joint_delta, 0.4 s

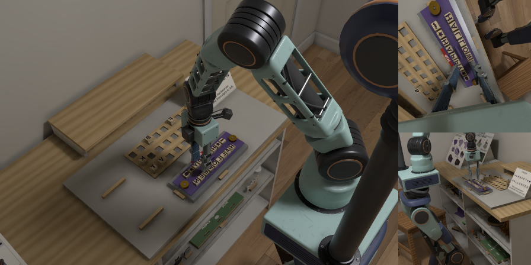R joints -41 31 -37 131 40 29 74, 386 56 88, 0 1 -100, -98 21 0, 36. Torso joints 392. Base. Camera -126 626 1095, 44 -49 -76, -76 -65 -2

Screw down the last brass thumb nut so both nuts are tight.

R734480567500423475126500 B500500500
